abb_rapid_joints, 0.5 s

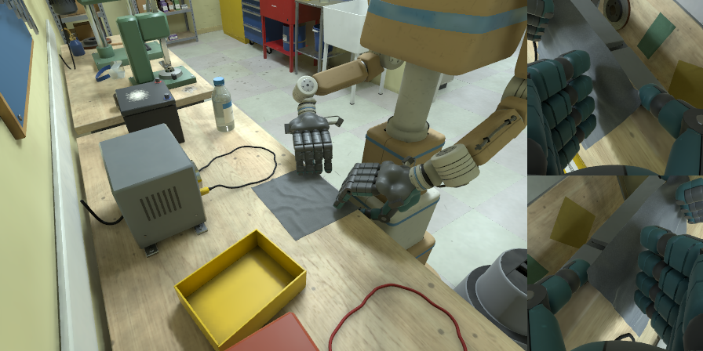R joints -22 -6 104 43 -71 -80, 328 -68 905, 34 66 -67, 34 58 74, 53, tips 0 -42 180, 43 37 184, 14 37 184, -14 37 184, -43 37 184. L joints -24 1 107 47 -67 -74, 327 122 907, 40 -60 -69, -40 56 -72, 53, tips 0 41 180, 43 -37 183, 14 -37 183, -14 -37 183, -43 -37 183. Torso joints 747. Camera 823 552 1514, -36 -69 -63, -87 50 -6
T_ROB_R: MoveAbsJ [-21.9,-6.1,104.4,43.2,-71.5,-79.7], vmax, fine, tool0;
T_ROB_R: g_MoveTo 53.5;
T_ROB_R: Set_thumb [0.0,-41.8,180.3];
T_ROB_R: Set_index [42.7,37.5,183.6];
T_ROB_R: Set_middle [14.2,37.5,183.6];
T_ROB_R: Set_ring [-14.2,37.5,183.6];
T_ROB_R: Set_little [-42.7,37.5,183.6];
T_ROB_L: MoveAbsJ [-24.1,0.9,107.2,46.8,-67.0,-73.9], vmax, fine, tool0;
T_ROB_L: g_MoveTo 52.6;
T_ROB_L: Set_thumb [0.0,41.3,180.2];
T_ROB_L: Set_index [42.7,-37.1,183.4];
T_ROB_L: Set_middle [14.2,-37.1,183.4];
T_ROB_L: Set_ring [-14.2,-37.1,183.5];
T_ROB_L: Set_little [-42.7,-37.1,183.5];
Set_torso [746.8];

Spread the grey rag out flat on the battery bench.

T_ROB_R: MoveAbsJ [-23.2,-6.7,108.1,42.5,-73.8,-78.6], vmax, fine, tool0;
T_ROB_R: g_MoveTo 50.7;
T_ROB_R: Set_thumb [0.0,-39.4,179.8];
T_ROB_R: Set_index [42.7,37.5,183.5];
T_ROB_R: Set_middle [14.2,37.5,183.5];
T_ROB_R: Set_ring [-14.2,37.5,183.5];
T_ROB_R: Set_little [-42.7,37.5,183.5];
T_ROB_L: MoveAbsJ [-25.0,0.9,110.6,46.3,-68.9,-72.1], vmax, fine, tool0;
T_ROB_L: g_MoveTo 52.2;
T_ROB_L: Set_thumb [0.0,40.7,180.1];
T_ROB_L: Set_index [42.7,-37.6,183.3];
T_ROB_L: Set_middle [14.2,-37.6,183.3];
T_ROB_L: Set_ring [-14.2,-37.6,183.3];
T_ROB_L: Set_little [-42.7,-37.6,183.3];
